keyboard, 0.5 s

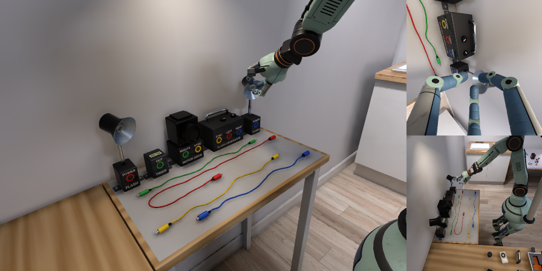R 166 243 832, -36 66 66, 13 -66 74, 22, tips 0 -22 146, 15 9 145, -15 9 145. Base. Camera 494, -3 46 89, 100 6 0

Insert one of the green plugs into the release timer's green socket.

> a127 f16 s49 k3 q19 j5 z8 thumb 0 -5 3 index 10 7 5 middle -10 7 5
